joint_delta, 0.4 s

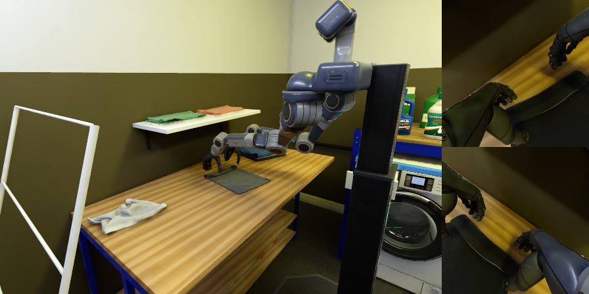R joints 18 40 -38 64 23 -57 12, 650 -138 865, 2 14 -99, 99 9 4, 70, tips 15 4 124, 21 89 126, 4 90 125, -13 90 121, -28 92 108. L joints -42 57 69 50 -35 -48 -15, 659 15 851, -2 -14 -99, -99 10 1, 70, tips 15 -4 124, 21 -89 125, 4 -89 126, -13 -89 122, -28 -92 108. Torso joints 632. Base. Camera -215 949 1354, 63 -72 -28, -76 -65 -3

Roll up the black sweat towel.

R503525507544506437513499t500500499i500499499m500499500r500500500l500500500 L484527492551488443497499t500499500i500500500m500501499r500500500l500500500 T461
